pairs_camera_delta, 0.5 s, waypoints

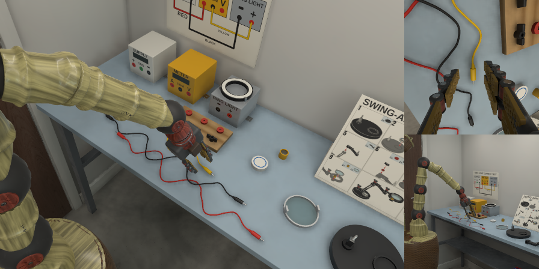R -9 86 990, 25 46 85, 66 -72 19, 44. Base. Camera 843, 9 -67 -74

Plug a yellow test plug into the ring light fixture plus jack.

position x=+20 y=+15 z=+36 rotation rx=-16.1 ry=-12.9 rz=+10.4 grip=-24 | base forward=+0 left=+0 turn_left=+0.0
